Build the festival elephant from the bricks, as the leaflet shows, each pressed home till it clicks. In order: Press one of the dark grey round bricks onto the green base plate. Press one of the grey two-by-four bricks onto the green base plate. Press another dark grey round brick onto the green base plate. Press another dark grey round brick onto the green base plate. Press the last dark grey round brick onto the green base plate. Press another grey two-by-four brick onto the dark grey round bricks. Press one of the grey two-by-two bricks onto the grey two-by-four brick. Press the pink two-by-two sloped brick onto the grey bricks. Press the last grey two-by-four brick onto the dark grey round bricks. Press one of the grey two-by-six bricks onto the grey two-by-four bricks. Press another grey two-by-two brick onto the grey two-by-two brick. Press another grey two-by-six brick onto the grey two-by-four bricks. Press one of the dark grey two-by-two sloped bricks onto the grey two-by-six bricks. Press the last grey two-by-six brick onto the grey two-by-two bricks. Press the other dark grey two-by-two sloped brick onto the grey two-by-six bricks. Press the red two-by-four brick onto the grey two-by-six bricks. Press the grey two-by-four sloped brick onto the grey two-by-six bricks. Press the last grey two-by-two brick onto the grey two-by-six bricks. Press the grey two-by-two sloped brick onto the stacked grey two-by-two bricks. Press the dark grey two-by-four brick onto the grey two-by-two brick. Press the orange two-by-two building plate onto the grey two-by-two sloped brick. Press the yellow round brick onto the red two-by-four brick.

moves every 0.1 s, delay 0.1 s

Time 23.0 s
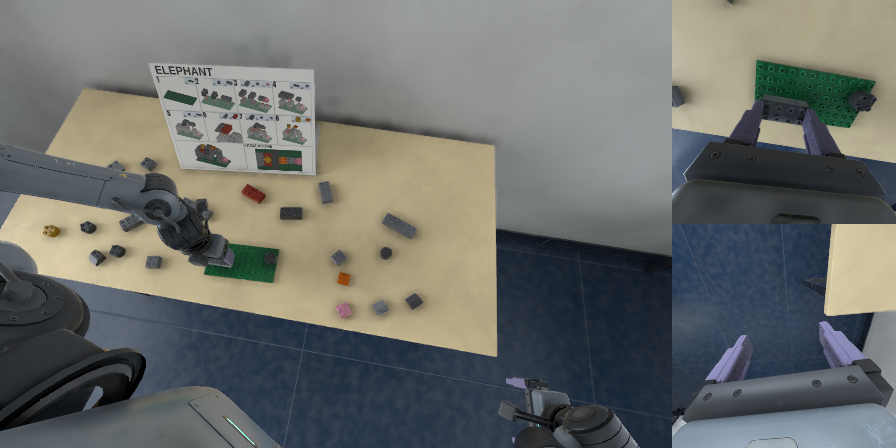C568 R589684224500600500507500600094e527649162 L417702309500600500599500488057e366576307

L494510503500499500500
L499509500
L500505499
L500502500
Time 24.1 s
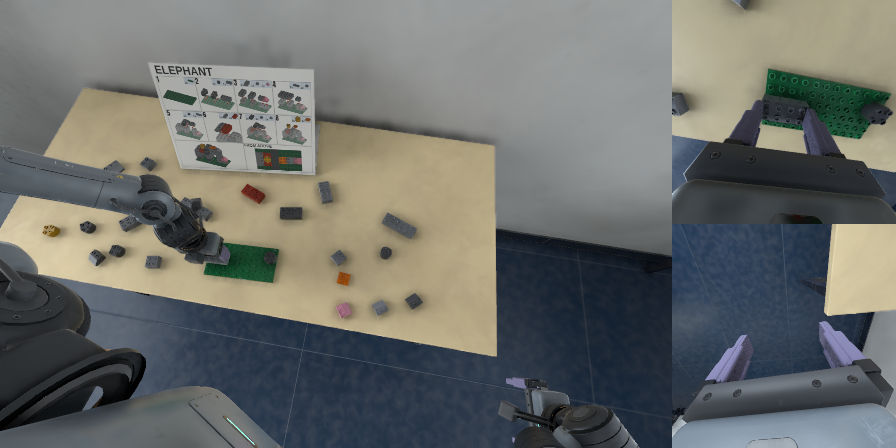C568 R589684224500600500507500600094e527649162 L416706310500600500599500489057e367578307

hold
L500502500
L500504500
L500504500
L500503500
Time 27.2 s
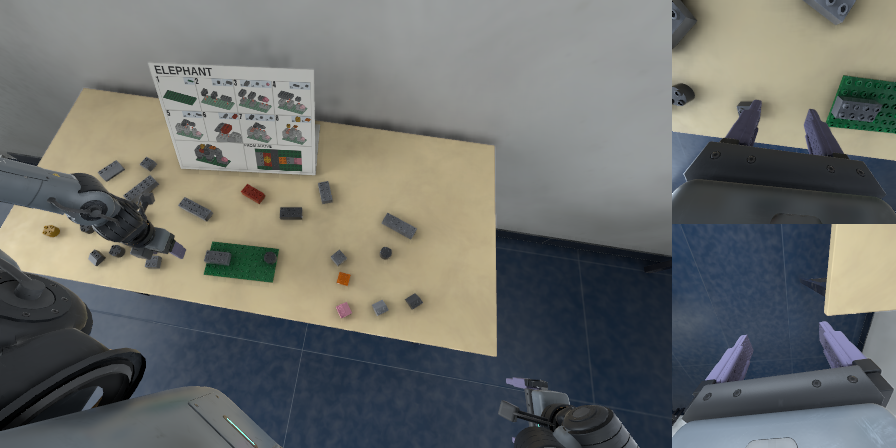C568 R589684224500600500507500600094e527649162 L380703313500600500598500481048e360561300

L444498502500503500500e498491496
L446499503500503500500
L450500503500503500500
L456502503500503500500
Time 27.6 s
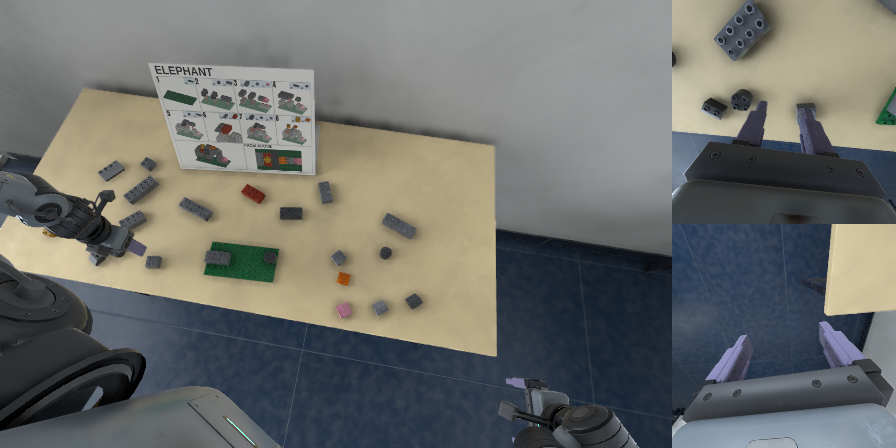C568 R589684224500600500507500600094e526649162 L353703314500600500597500476047e360559299

L470506502
L484509501
L493509500
L498507500
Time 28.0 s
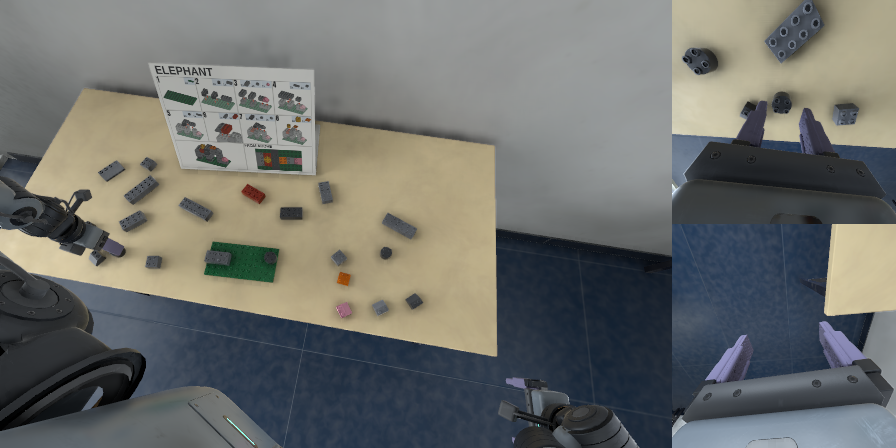C568 R589684224500600500507500600094e527649162 L344706315500600500597500474047e360563300

L500504500
hold
hold
L501505501500497500500
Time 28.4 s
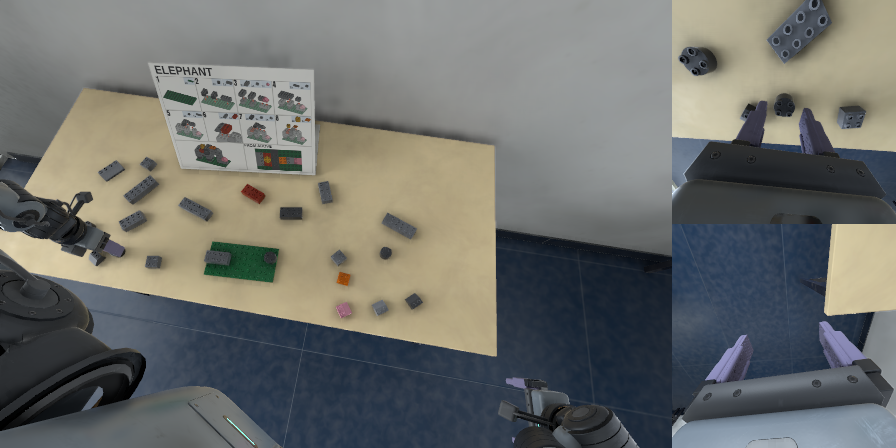C568 R589684224500600500507500600094e527649162 L344707314500600500597500474047e360564300

L501510501500494500500
L501513501500495500500
L500513500500497500460
L500509500500498500460
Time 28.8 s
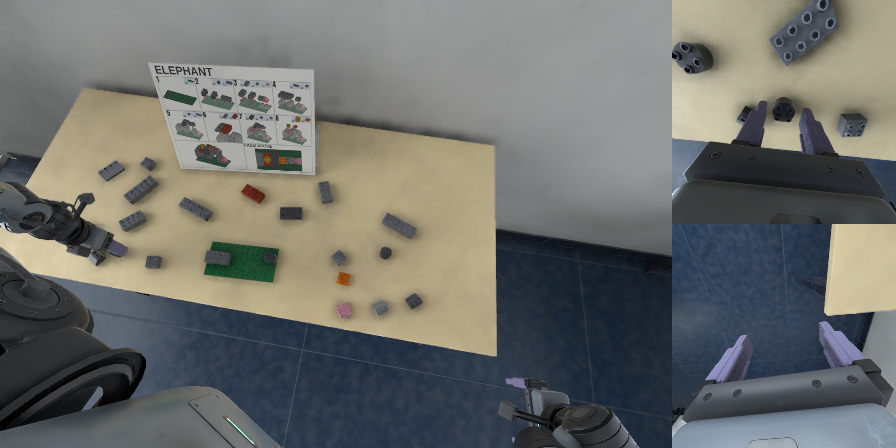C568 R589684224500600500507500600094e527649162 L345711315500600500598500481047e361569301

L500504500500499500460
L499501500500500501460
L500500500500500501469
L500500500500500500500
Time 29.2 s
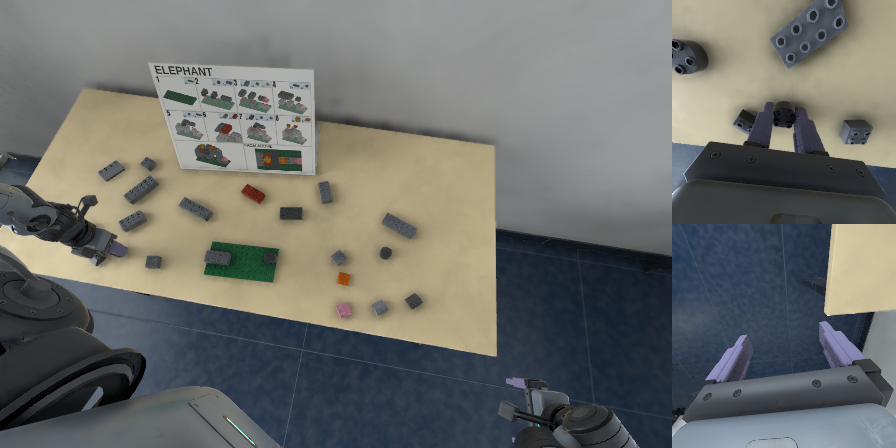C568 R589684224500600500507500600094e527649162 L345713315500600500598500482030e361570302

L500500500
hold
hold
L500489500
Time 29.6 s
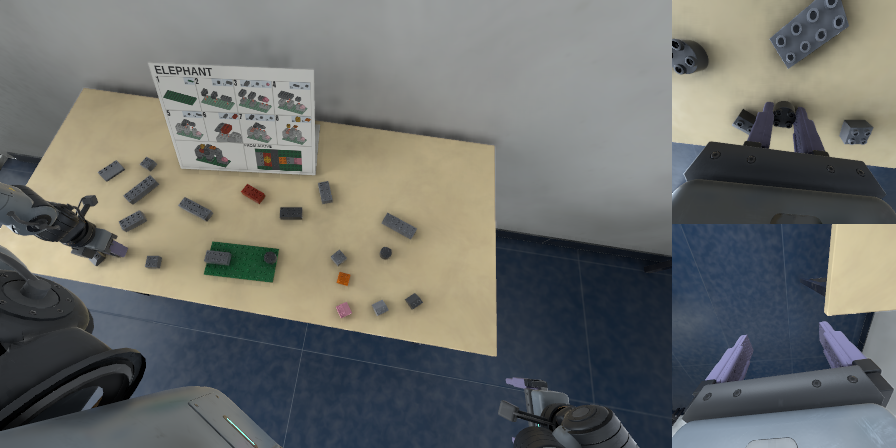C568 R589684224500600500507500600094e527649162 L345713315500600500598500482030e361570302

L502479500
L509479500
L520485498
L537491495500499500500
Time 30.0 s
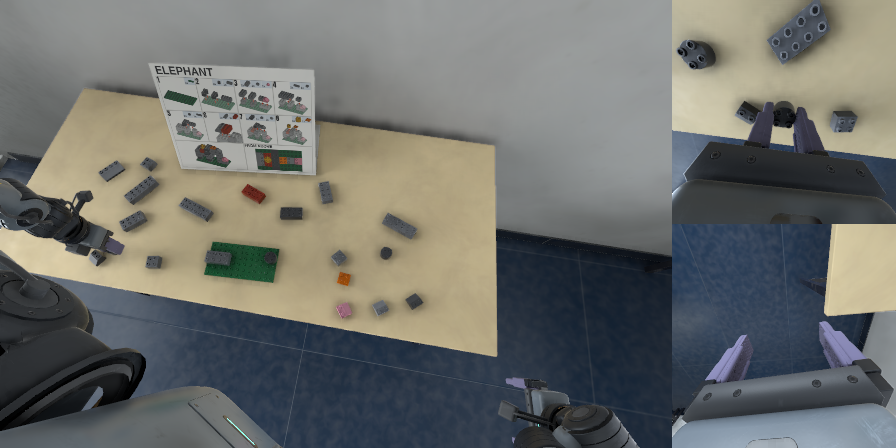C568 R589684224500600500507500600094e527649162 L351704314499600500598501482030e360561300

L549496493
L555498493500499500500
L556498493500498499500
L556499493
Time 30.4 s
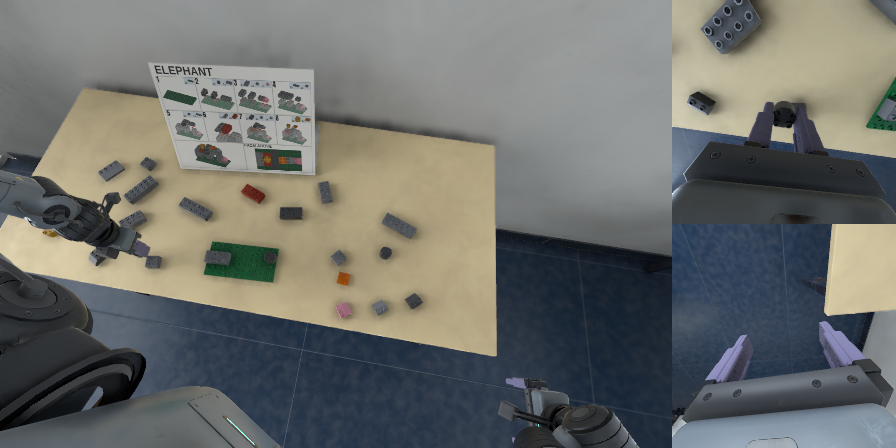C568 R589684224500600500507500600094e527649162 L372703312500600500599500484030e360559300

L555499493500499500500
L556499493
L556499493499499500500
L556500493499498500500
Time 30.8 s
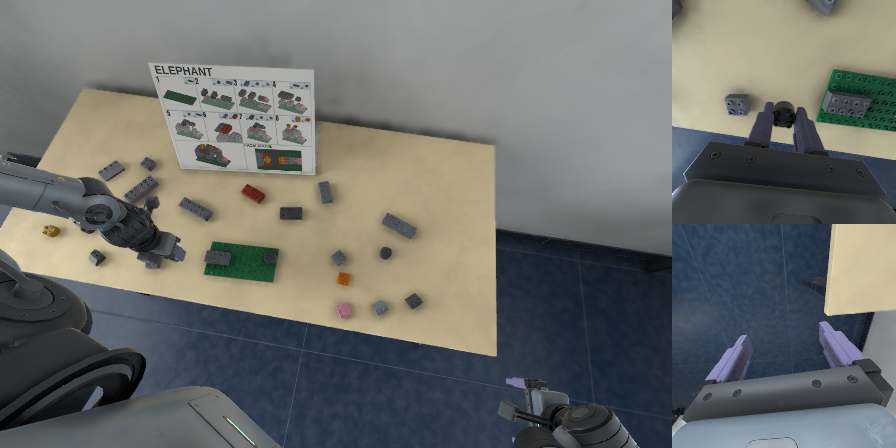C568 R589684224500600500507500600094e527649162 L397703308500600500599500486030e362566303

L556500493
L556500493500499500500
L555500493
L550502494500499500500
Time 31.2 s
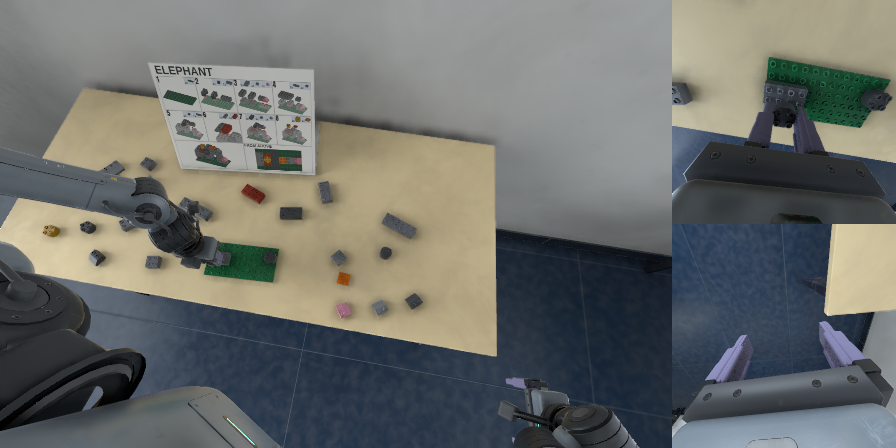C568 R589684224500600500507500600094e527649162 L425703305500600500599500488030e368580308

L542504495e522529514
L527509497500499500500
L514513498
L504512498
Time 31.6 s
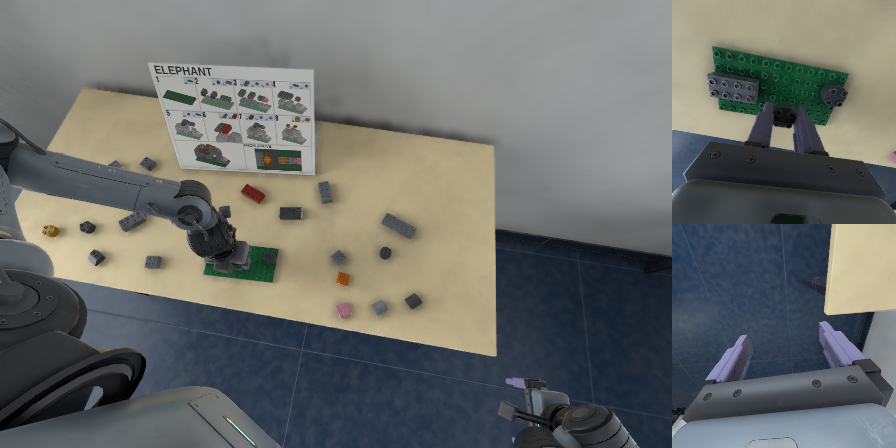C568 R589684224500600500507500600094e526649162 L435707304500600500599500489030e375590312

L501508499
L500505501
L500503500
hold
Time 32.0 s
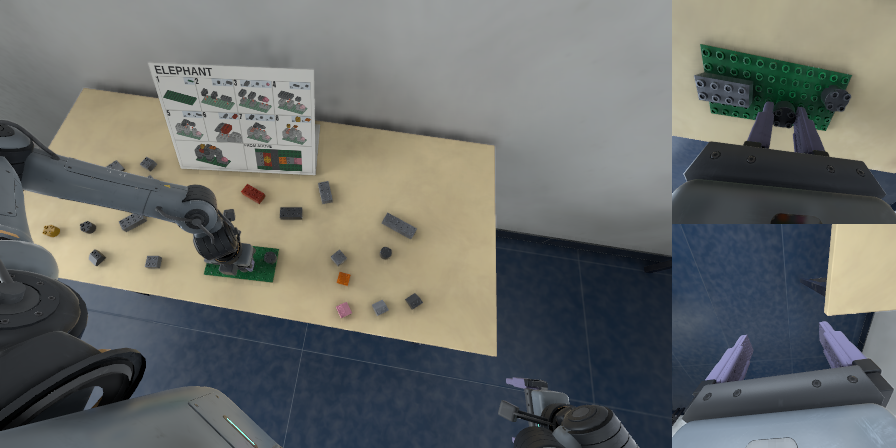C568 R589684224500600500507500600094e527649162 L435709304500600500599500489030e376592312

L500501500
hold
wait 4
L500502499
L500503499500499500500
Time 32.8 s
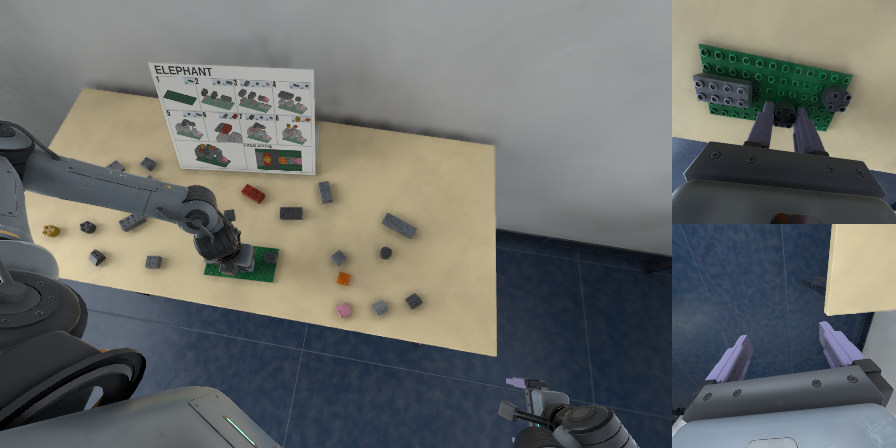C568 R589684224500600500507500600094e527649162 L435709304500600500599500489030e376592312

L500503500
L500503500
L500504500
L499505500
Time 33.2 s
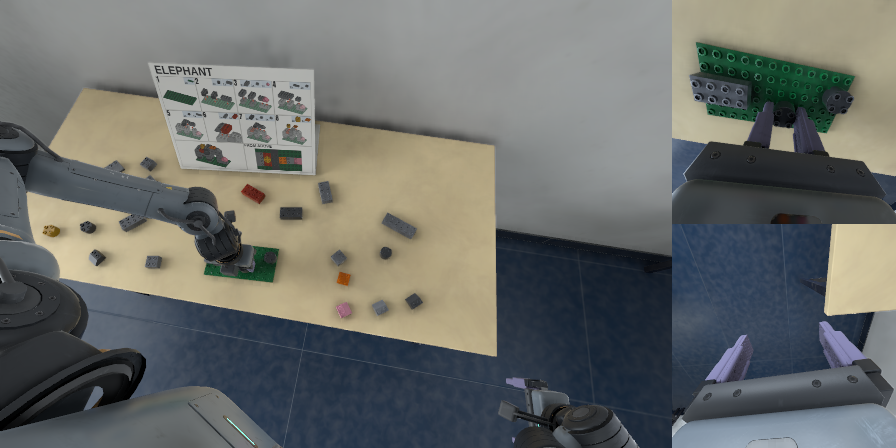C568 R589684224500600500507500600094e527649162 L435711304500600500599500490030e377593312

L499506500
L499507500
hold
hold
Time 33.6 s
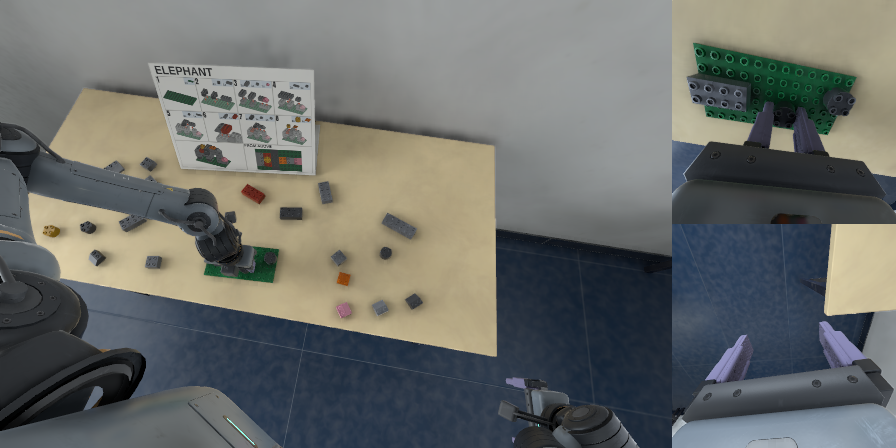C568 R589684224500600500507500600094e526649162 L435711304500600500599500489030e377593312

L500503500
L500500500500500500510
L500500500500500500508
hold
hold
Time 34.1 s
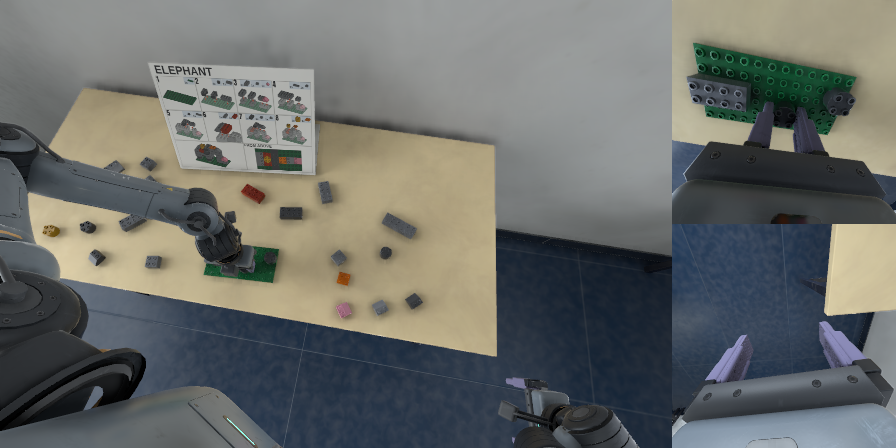C568 R589684224500600500507500600094e527649162 L435711304500600500599500489030e377593312

hold
hold
L500498500
L500489500
L502481501
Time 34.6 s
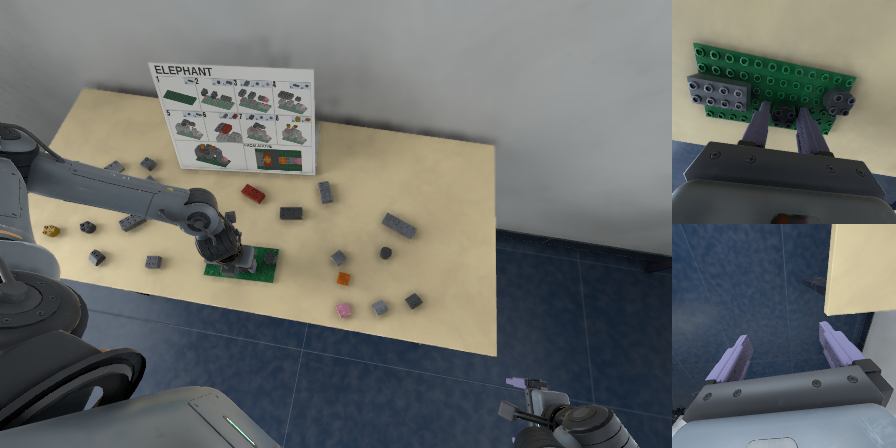C568 R589684224500600500507500600094e527649162 L435710304500600500599500490038e376592312

L512482502500502500500
L525488502500503500500
L542494504500504500500
L553498505500505500508
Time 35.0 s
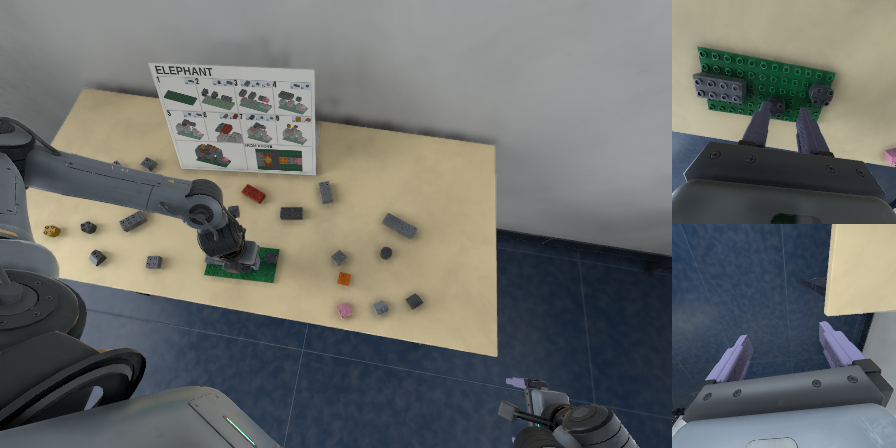C568 R589684224500600500507500600094e527649162 L443704305500600500599500486038e382595315

L558499506500505500500
L558499506500505501500
L557500506500505501500
L558500507500505500500e555516510
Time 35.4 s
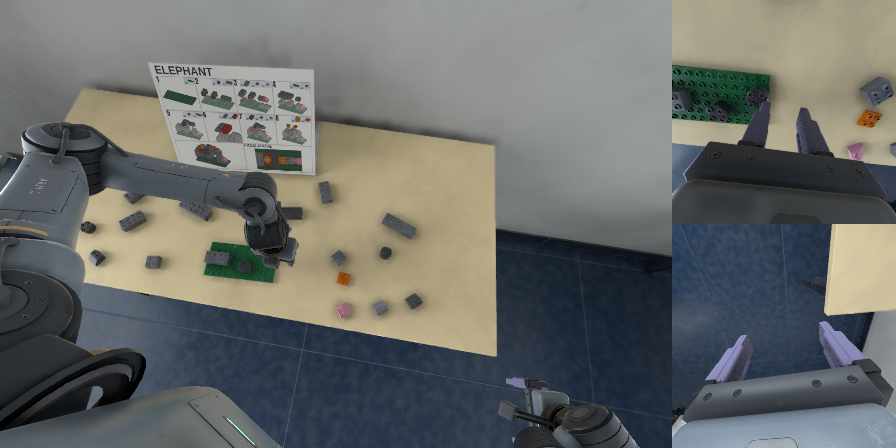C568 R589684224500600500507500600094e527649162 L468703307500600500598500479043e404608321

L557499506500505500500e555511508
L557499506500505500500e558503509
L557500505500505500500e558499506
L557499507501505500500e557498501
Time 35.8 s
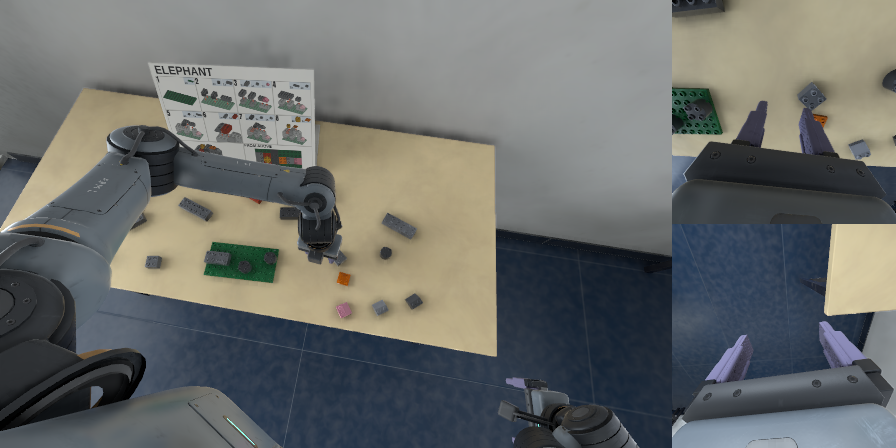C568 R589684224500600500507500600094e527650162 L494703310500600499596500471046e430610324

L557499506501506500500e558493498
L556499506500506500500e557492494
L553500506500505499500e552495489
L546502505500504499500
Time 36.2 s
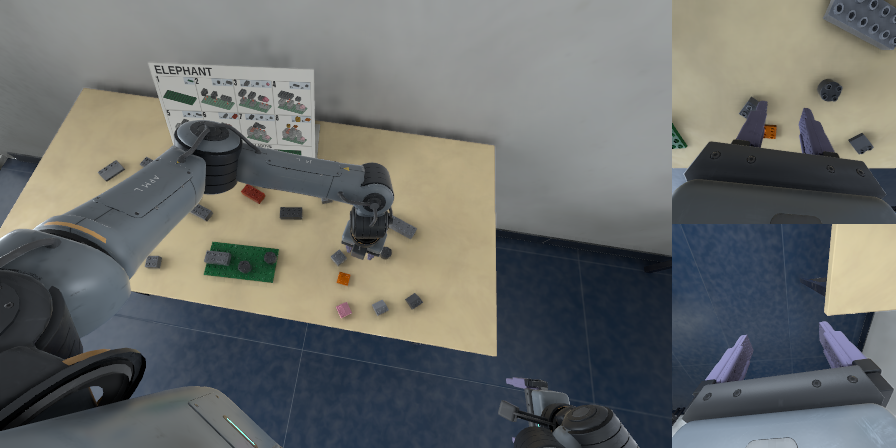C568 R589684224500600500507500600094e527649162 L519703313499600500593500463046e454608322

L532506503500503500500
L518509502
L507509501
L501507501
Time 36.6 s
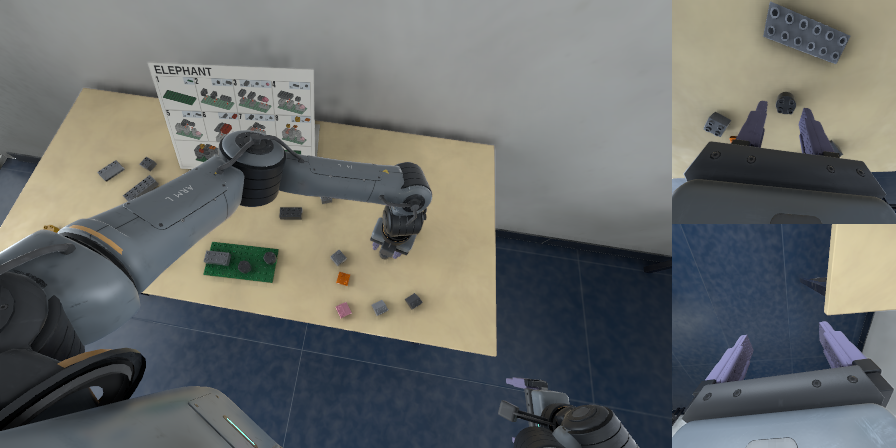C568 R589684224500600500507500600094e527649162 L532706314499600499591500460046e465608317

L500504500
hold
hold
hold
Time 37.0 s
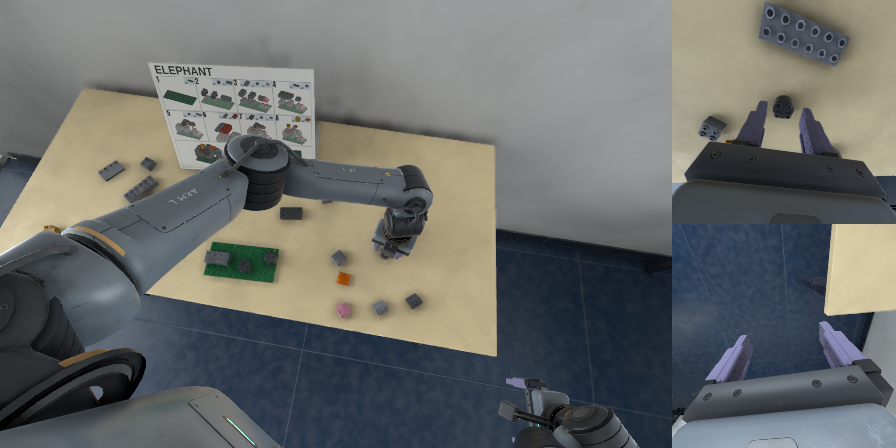C568 R589684224500600500507500600094e527649162 L532707314500600500591500460046e465608317

L499505499500498500500
L499510498500496500500
L499513498500496500500
L500513499500497500460
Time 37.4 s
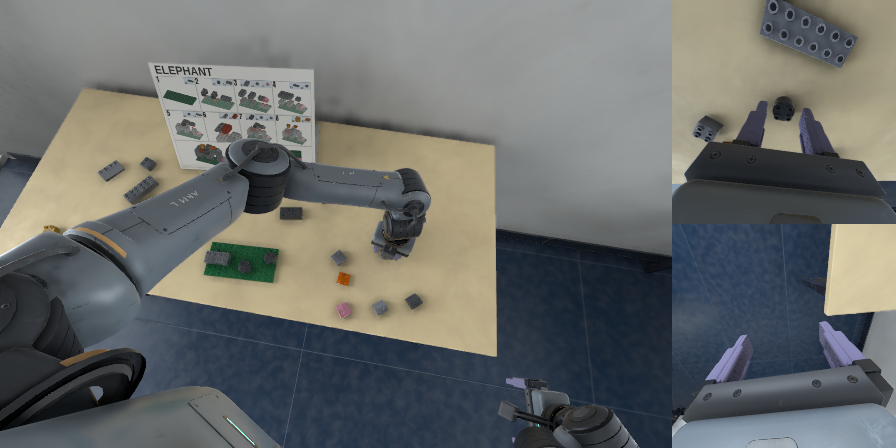C568 R589684224500600500507500600094e527649162 L531711314500600500593500464046e465610315

L500508500500498500460
L500503500500500500460
L500501501501500499460
L500501500500500499469
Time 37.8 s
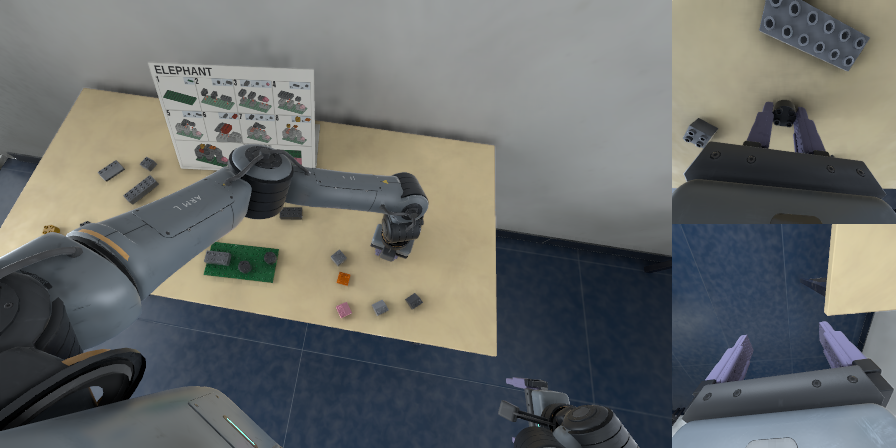C568 R589684224500600500507500600094e527649162 L532713314500600500594500465030e466611314

L500501500500500500500
hold
hold
hold
L497493499
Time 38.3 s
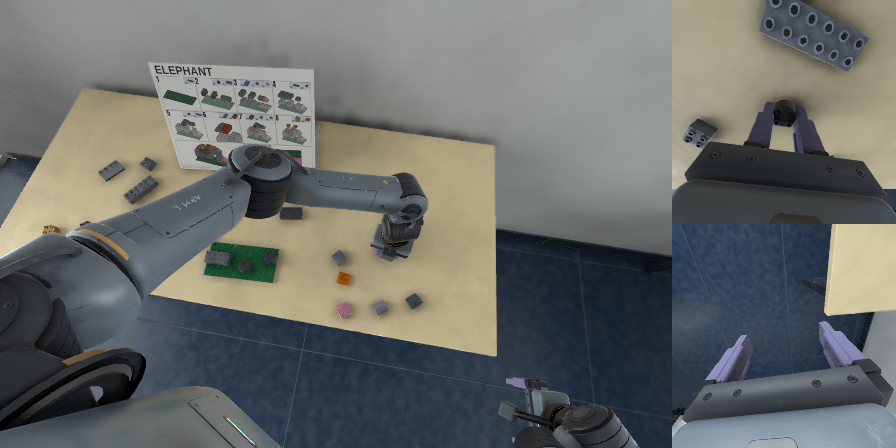C568 R589684224500600500507500600094e527649162 L532713314500600500594500465030e466611314

L492485499500499500500
L479483497500497500500
L464486495500497500500
L452490493499496500500
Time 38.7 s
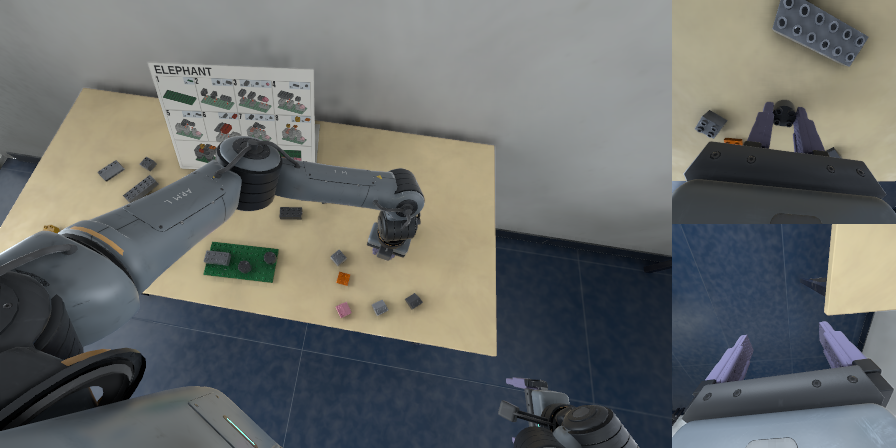C568 R589684224500600500507500600094e526649162 L525707313500600501595500468030e455610320

L447493492499495501500
L446495491500495501500
L447496491500496500500
L446498491500496500500
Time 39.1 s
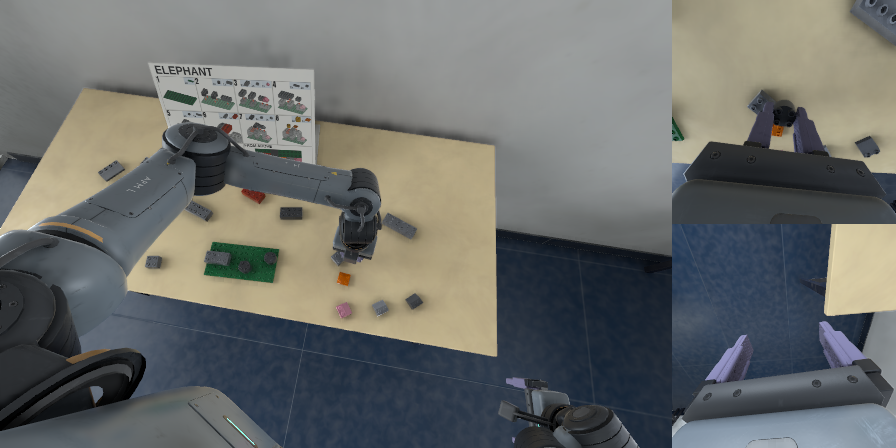C568 R589684224500600500507500600094e527649162 L502704309500600500597500474030e432609325

L445499491499495500500
L446499491499495500500
L446498492500495500500
L446498492500496500500
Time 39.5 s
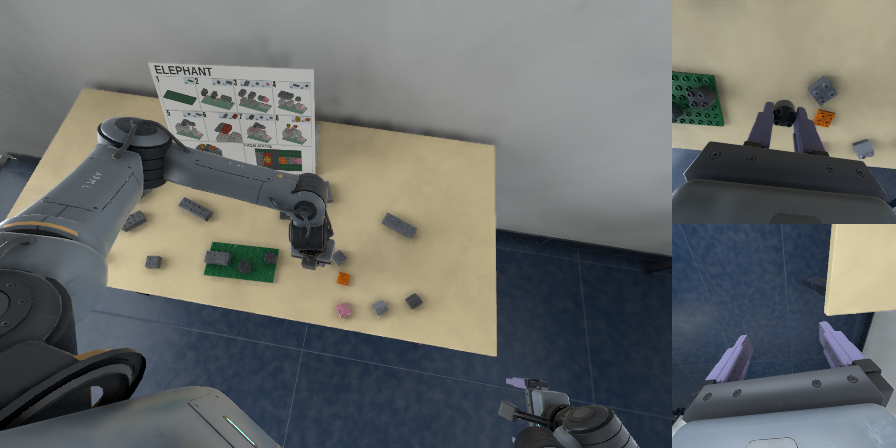C568 R589684224500600500507500600094e527649162 L478703305500600500598500481030e409605324

L447499492500496500500
L453501493500496500500
L462504494499496500500
L477509496
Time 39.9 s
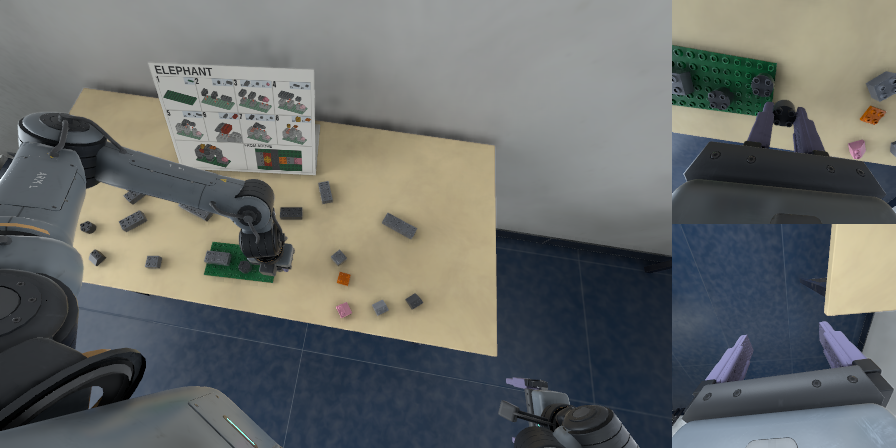C568 R589684224500600500507500600094e527649162 L454703301500600500599500489030e390598319

L489513498500499500500e496499498
L496512499
L500508500
L501505500
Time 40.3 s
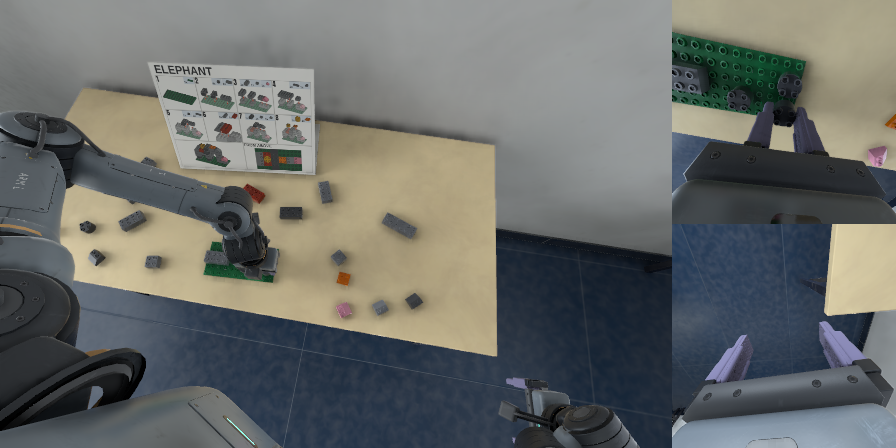C568 R589683224500600500507500600094e527649162 L451708301500600500599500490030e389598319

L500503500
L500502501
hold
L500501500
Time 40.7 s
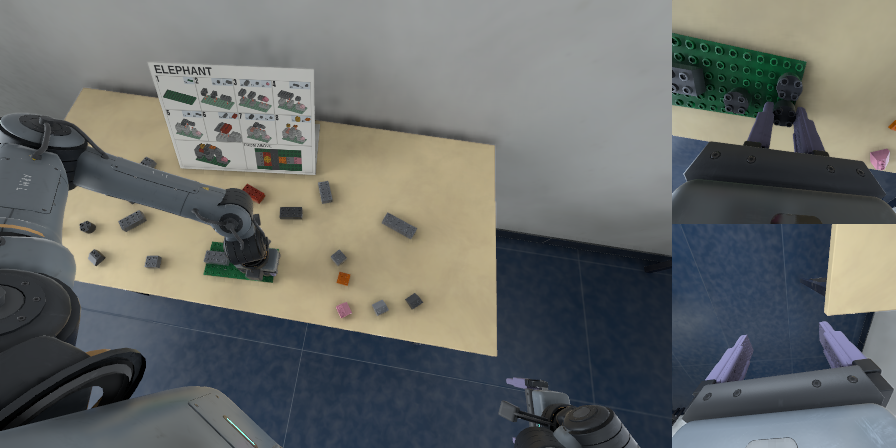C568 R589684224500600500507500600094e527649162 L451709301500600500599500489030e389599318

hold
hold
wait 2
L500501501
L500502501
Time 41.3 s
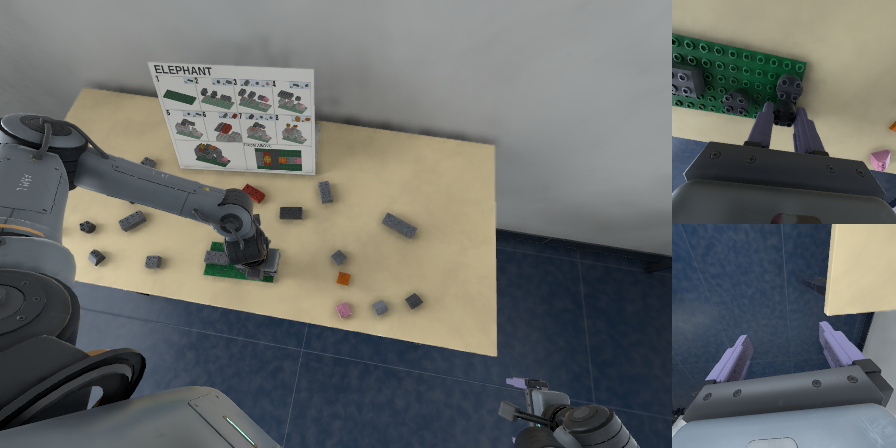C568 R589684224500600500507500600094e527649162 L451709301500600500599500489030e389599318

L501503501
L500503500
L500504500
L500505500
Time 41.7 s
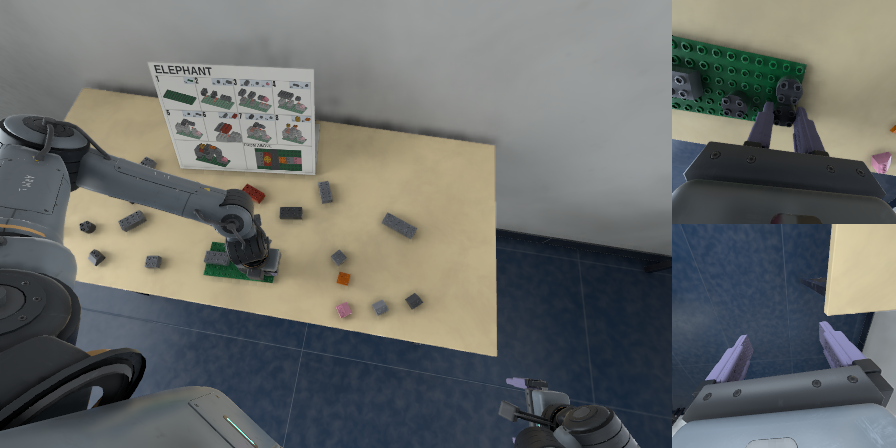C568 R589684224500600500507500600094e527649162 L451710301500600500599500489030e389600318

L500506500
L499507500
hold
L499505500
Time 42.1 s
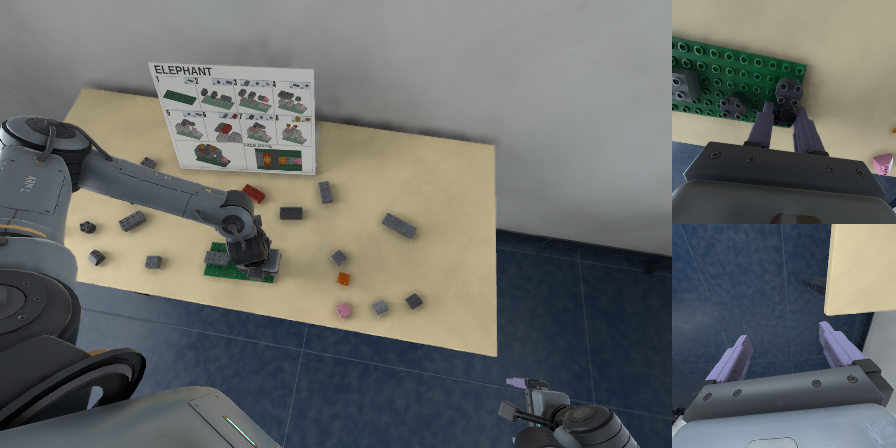C568 R589684224500600500507500600094e527649162 L451711301500600500599500489030e389600318

hold
hold
L500502500
L500500500500500501510
L500500500500500501508
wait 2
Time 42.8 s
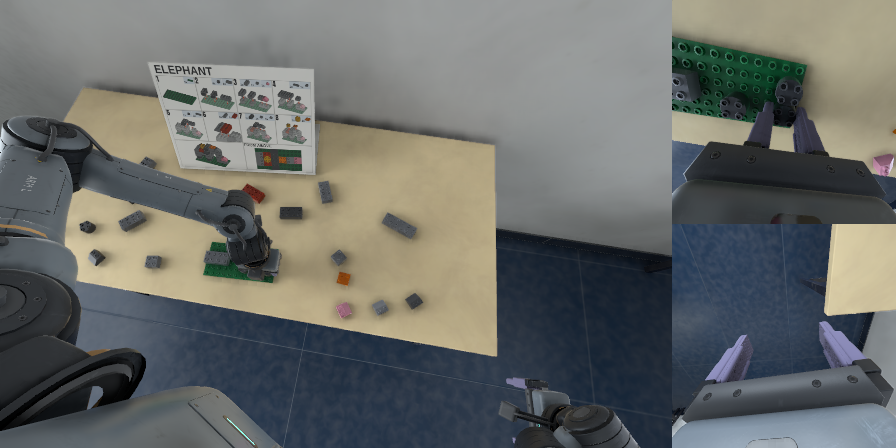C568 R589683224500600500507500600094e527649162 L451711301500600500599500489039e390600318

hold
L500499500
L500498500
L500490500
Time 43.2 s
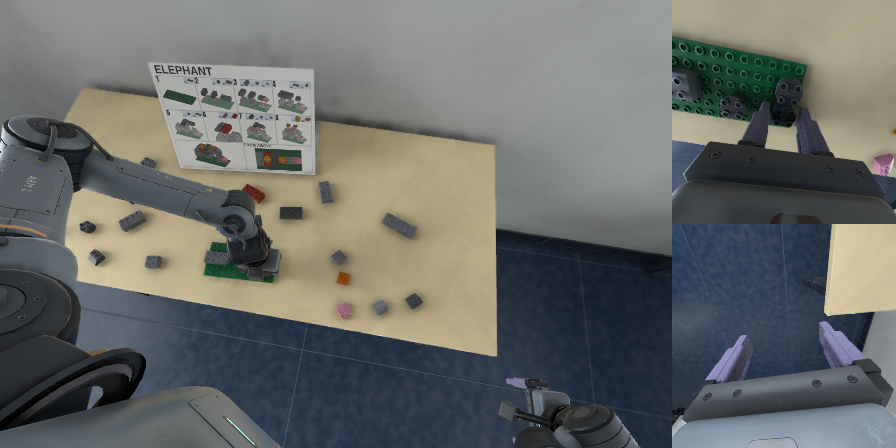C568 R589683224500600500507500600094e527649162 L451711301500600500599500489038e390600318

L498482501500501500500
L488482504500502500500
L475487506500502500500
L460493509500503500500
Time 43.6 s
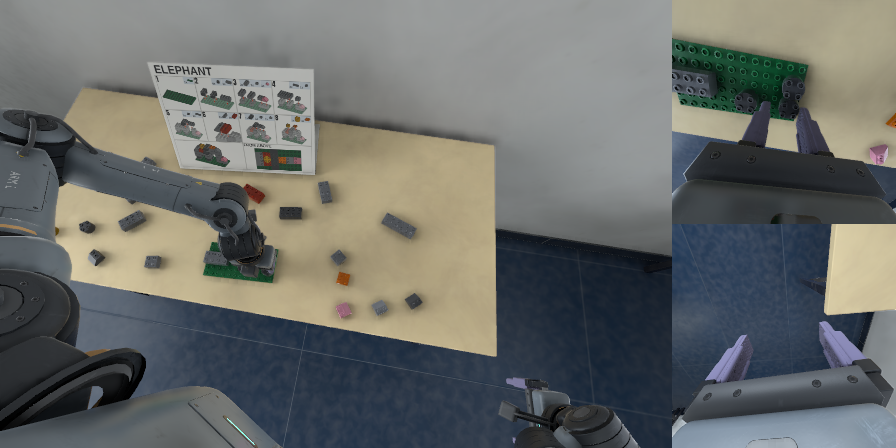C568 R589684224500600500507500600094e527649162 L444703303500600500599500486038e383594317

L449498512500505500508
L443500513500505500500
L443500514500505500500
L443500514500505500500
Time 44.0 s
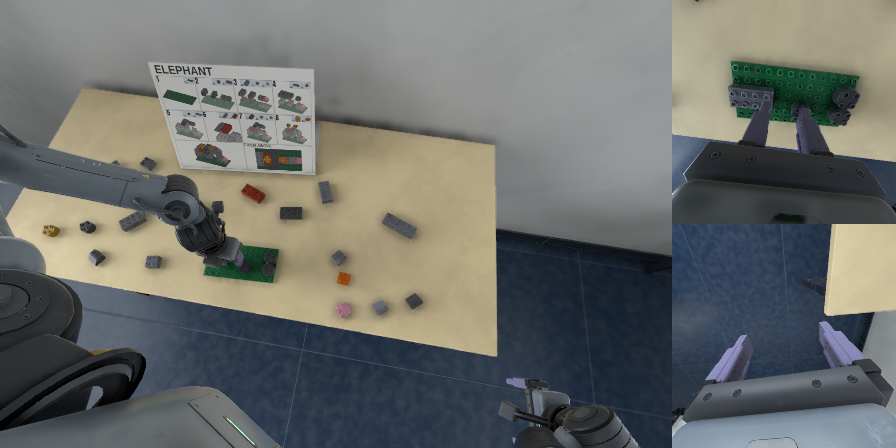C568 R589684224500600500507500600094e527649162 L422703308499600500598501480046e369579309

L444499514500505499500
L444499514500505499500
L444499514500505500500
L443500513500505500500
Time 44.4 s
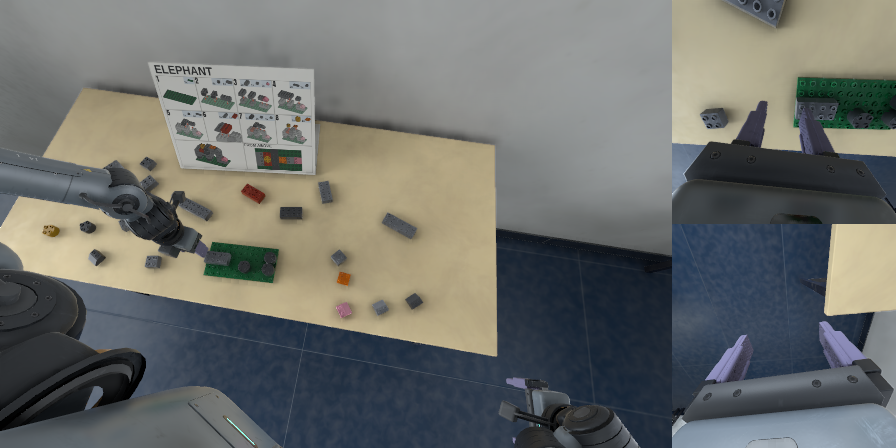C568 R589684224500600500507500600094e527649162 L394703315500600500596500471046e362567302

L444500513500504500500
L444500514500504500500
L444500514500505500500
L443499514501505500500
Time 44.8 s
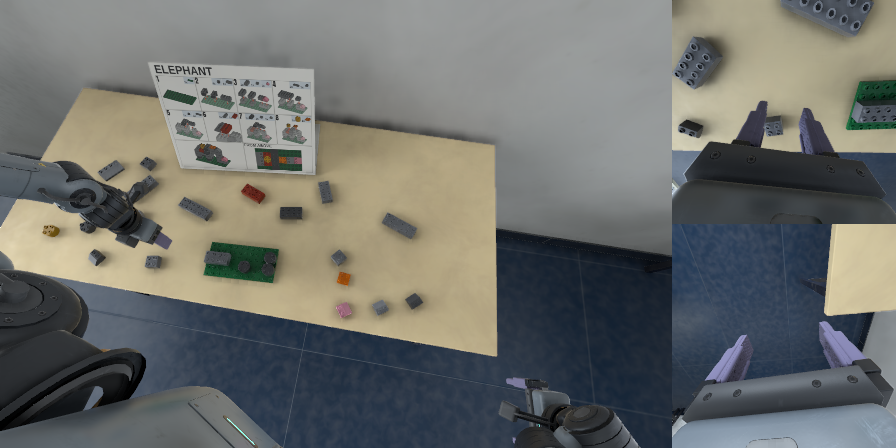C568 R589684224500600500507500600094e527649162 L368703321500600500593500464046e360561299

L444499514501505500500e497499496
L444500513500505501500
L444500514500505500500
L444500513500505500500
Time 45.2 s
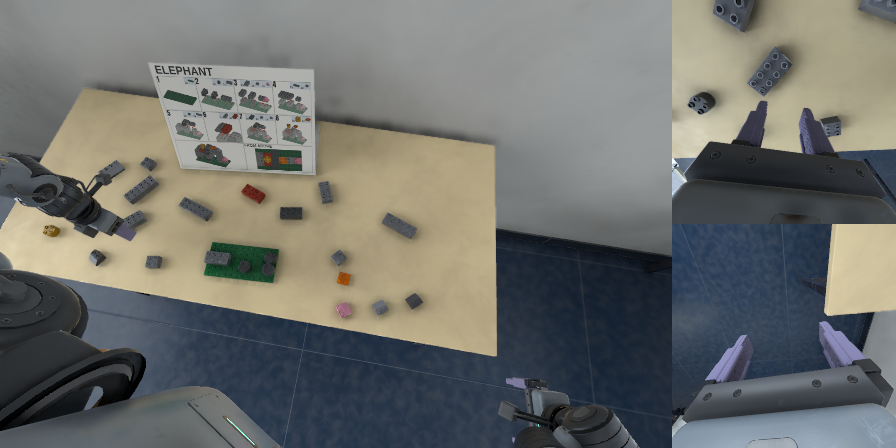C568 R589684224500600500507500600094e527649162 L343703327500600500590499457046e359563299

L444499513500504501500
L449500512500504501500
L455502511500504500500
L469506508500503500500
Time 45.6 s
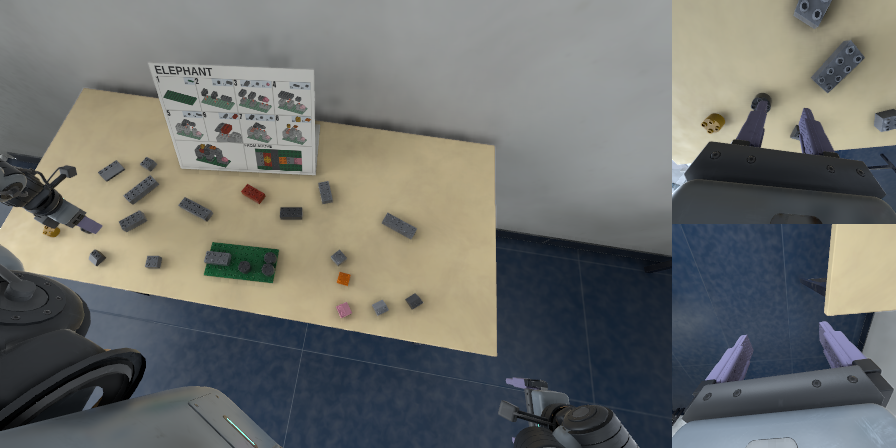C568 R589684224500600500507500600094e527649162 L323703332500600499588499452046e362572302

L483510505
L494510502
L499507500
hold
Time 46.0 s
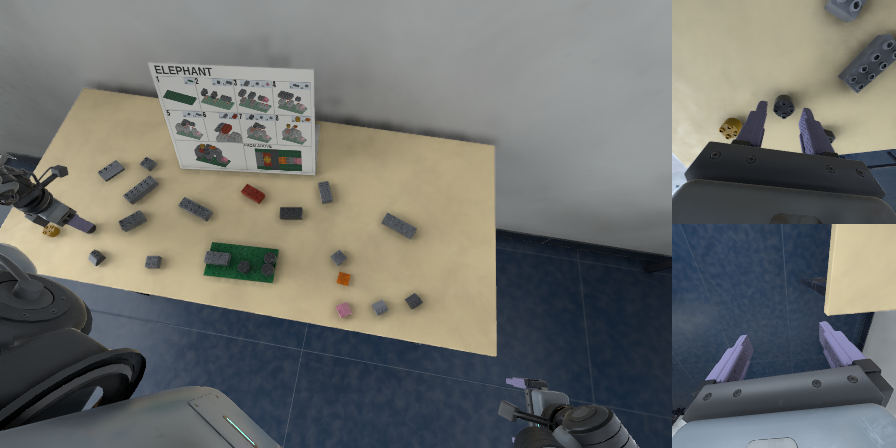C568 R589684224500600500507500600094e527649162 L319707333500600499587500451046e363579303

L499501500
hold
hold
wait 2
L500500501501522500500
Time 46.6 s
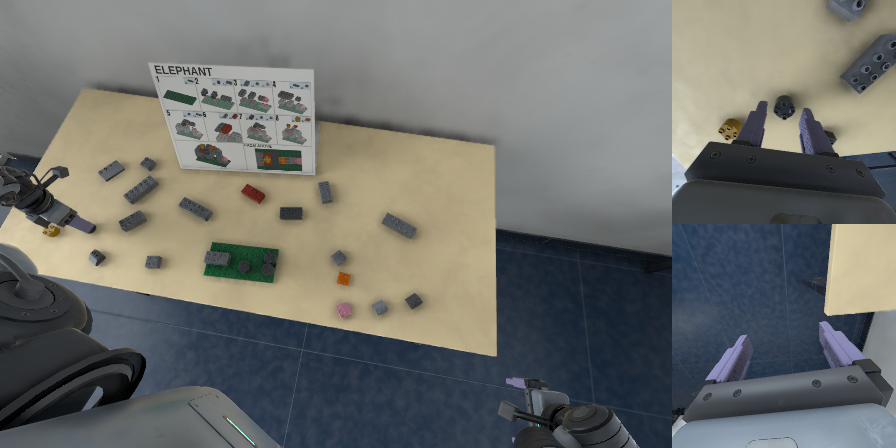C568 R589684224500600500507500600094e527649162 L319707333500600499587500451046e363579303

L500501501501541500500
L501505499500536500500
L501510498500524500500
L501513498500514500500
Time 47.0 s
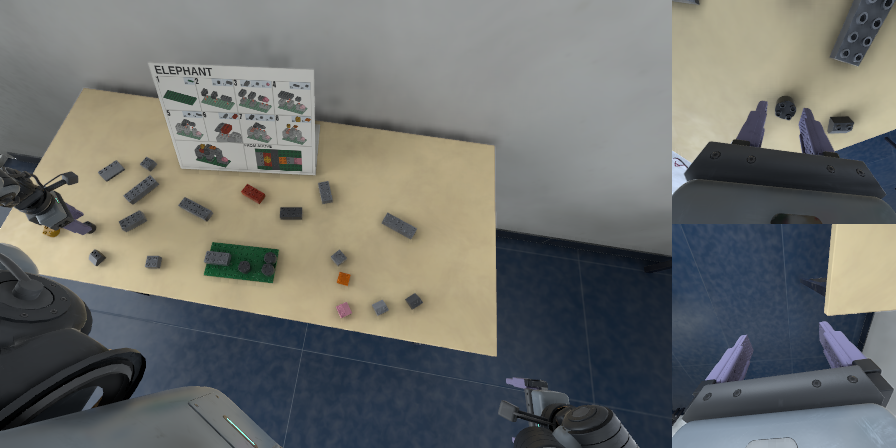C568 R589684224500600500507500600094e527649162 L319708333500600500556500417046e364581303

L501513499500508500460
L500508500500504500460
L500503500500501500460
hold
